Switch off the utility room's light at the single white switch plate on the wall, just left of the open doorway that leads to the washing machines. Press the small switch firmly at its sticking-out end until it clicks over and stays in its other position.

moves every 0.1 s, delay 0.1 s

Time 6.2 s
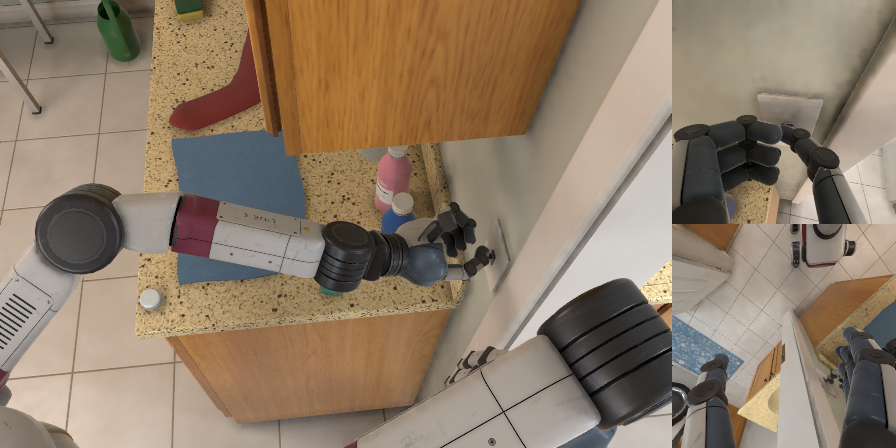C560 R542652282500600500423500563126t500425645i523574647m500574647r477574647e478626248 L552706356587542524523508403000t500500645i523489608m500489608r477489608e423664345

L501506500
hold
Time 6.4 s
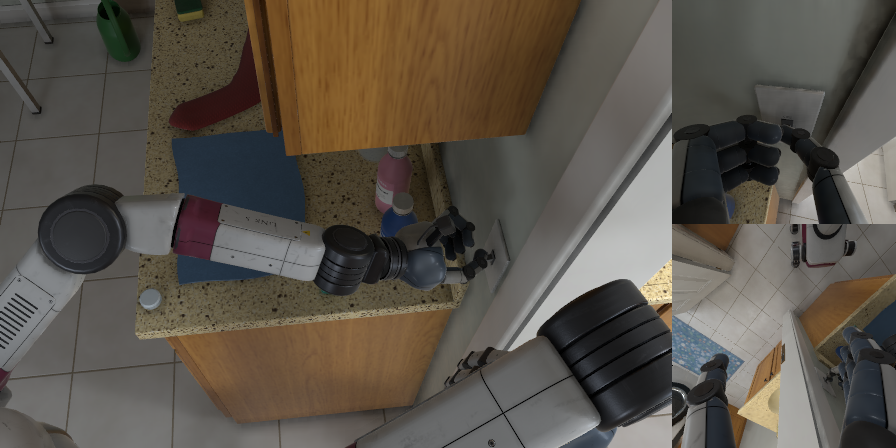C560 R542652282500600500423500563126t500425645i523574647m500574647r477574647e478626248 L552708356587542524523508403000t500500645i523489608m500489608r477489608e423666346

hold
Lt500500501
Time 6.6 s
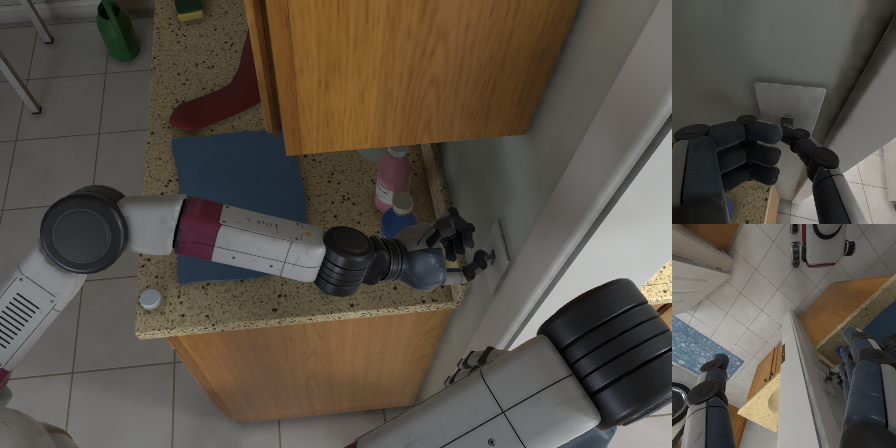C560 R542652282500600500423500563126t500425645i523574647m500574647r477574647e478626248 L552708356587542524523508403000t500500645i523489608m500489608r477489608e423666346

hold
L495499499
L488497498e488501512
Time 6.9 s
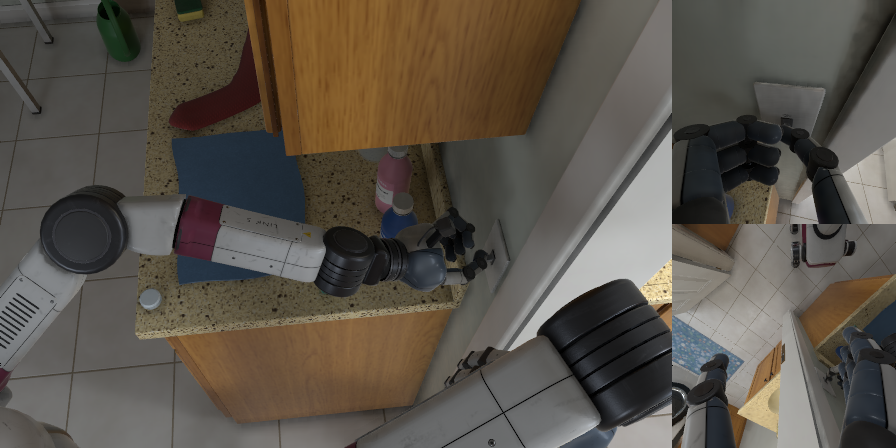C560 R542652282500600500423500563126t500425645i523574647m500574647r477574647e478626248 L552708356587542524523508403000t500499645i523489608m500489608r477489608e423666346

L476493496e478503522
L463489494e464504530
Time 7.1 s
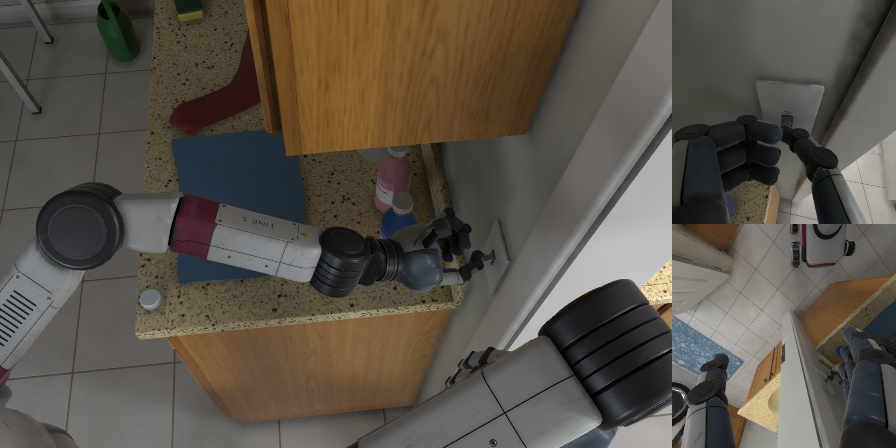C560 R543652282500600500423500563126t500425645i523574647m500574647r477574647e478626248 L550708356587542524523508403000t500500645i523489608m500489608r477489608e421666348

L456486493e461503529
L456486492e462496521
